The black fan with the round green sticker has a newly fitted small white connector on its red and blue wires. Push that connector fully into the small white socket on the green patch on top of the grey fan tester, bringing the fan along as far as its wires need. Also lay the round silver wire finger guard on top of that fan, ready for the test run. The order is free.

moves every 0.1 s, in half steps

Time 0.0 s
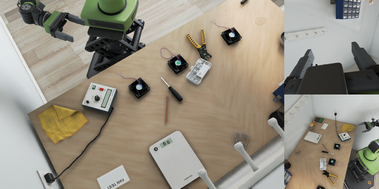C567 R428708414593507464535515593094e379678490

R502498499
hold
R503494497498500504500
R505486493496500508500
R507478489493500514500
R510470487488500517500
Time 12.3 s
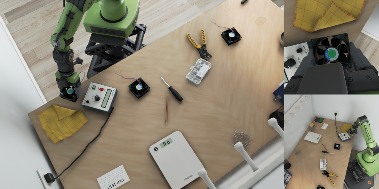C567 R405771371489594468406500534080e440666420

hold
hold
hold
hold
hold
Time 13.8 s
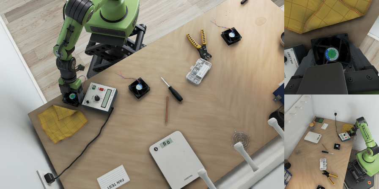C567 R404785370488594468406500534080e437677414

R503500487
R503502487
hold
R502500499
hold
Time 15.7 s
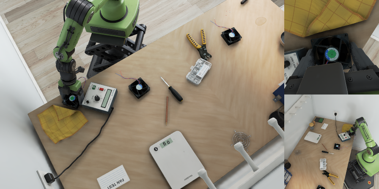C567 R404785368489594468406500534087e437678413

hold
hold
hold
R498484501
R500464503500500500460
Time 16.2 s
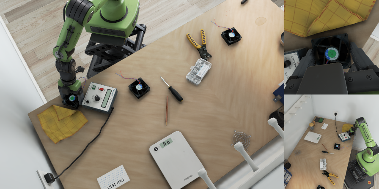C567 R404784368489594468406500534087e437677413

R502454506497490500460
R505456509493474498490
R506464513490458498490
R511474517487446497490
R514486520486440496500
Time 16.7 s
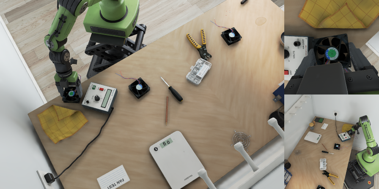C567 R406775371502591459400503502079e433670419

R514492520485440494500
R511496519485440494500
R513498518486438496500
R514502520486438496500
R515504521486438496500
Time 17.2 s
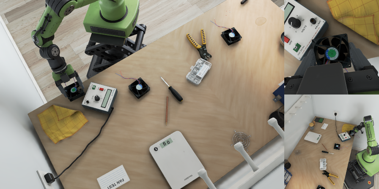C567 R409775375527586457411504454079e419675422

R512506524486440496500
R513506525485440497500
R513506525485442497500
R513504525486444496500
R508502519489458496500
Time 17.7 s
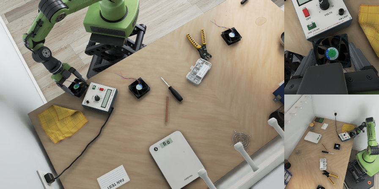C567 R412777381552579468451497413079e408685424

R503500510496480498500
hold
R503498500
hold
hold
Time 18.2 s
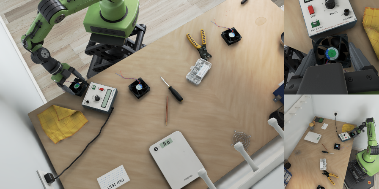C567 R412777382554579470455497411079e407687424

hold
hold
hold
R501494502501500502500
R498480501507502512500
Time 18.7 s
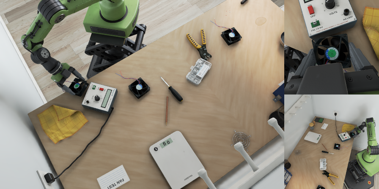C567 R412777382554579470455497411079e407687424

R493464501515506521500
R492456496518514524500
R492464494518524522500
R491476489516538516500
R490482488510550509500
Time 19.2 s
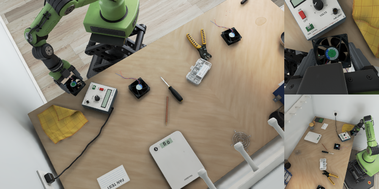C567 R409769380532591474436501423079e420674422

R488488486508558506500
R490490485508560506500
R490494485505558506500
R490496485505558506500
R490498485503558503500
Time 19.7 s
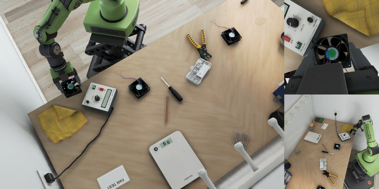C567 R406768376512594468406500466079e429667423

R492500484501560502500
R492504484500560500500
R493506485500560500500
R493508488500560500500
R494508489500556500500
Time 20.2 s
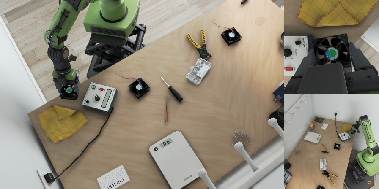C567 R404770372494594466402500519079e437666421

R496512493500538500500
R498514494500520500500
R497518500500508500500
R500520500500506500500
R501522502
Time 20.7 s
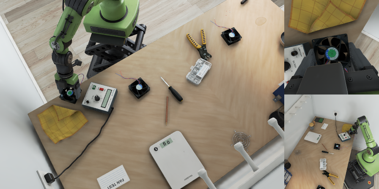C567 R403775371489594468406500534079e439669418

R501524502
R500526503
R498526501
R500524500
R502522499
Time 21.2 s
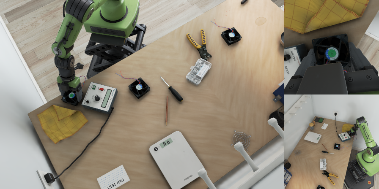C567 R403782371489594468406500534079e438674415

R501514494
R500506490
R503502487
R503502487
R502502490
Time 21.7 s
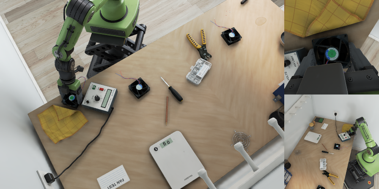C567 R403784368488594468406500534080e438677413

hold
hold
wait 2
R502502499
R501502494
hold
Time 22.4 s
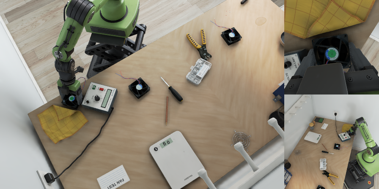C567 R403784367488594468406500534079e438677413

R502502499
hold
hold
hold
R500498500500500500500
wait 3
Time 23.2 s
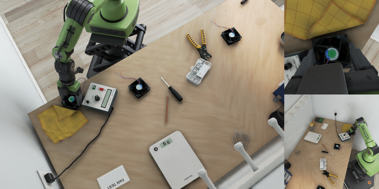C567 R403784366488594468406500534079e438678413

R501498502500500500510
hold
hold
hold
hold
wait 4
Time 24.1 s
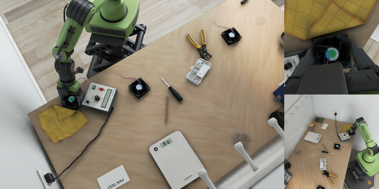C567 R403784366488594468406500534089e438678413

R500482503
R503460503500498500500
R505452506497488500500
R506460511493472498500
R506472513490458498500
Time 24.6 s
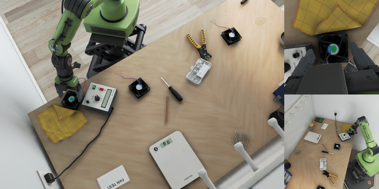C567 R404775368494593464402502521089e437672416

R507482518489448496460
R511490519486444496460
R511494519486442496460
R513498518486440496500
R514502520486438496460
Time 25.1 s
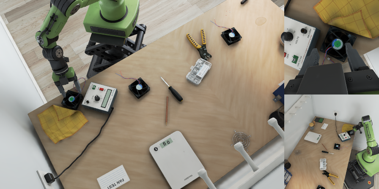C567 R406774372515589456403504476067e426672421

R512504521485440494460
R512506524485440494460
R512506524486438496462
R512506524486438496500
R513506525486440496500
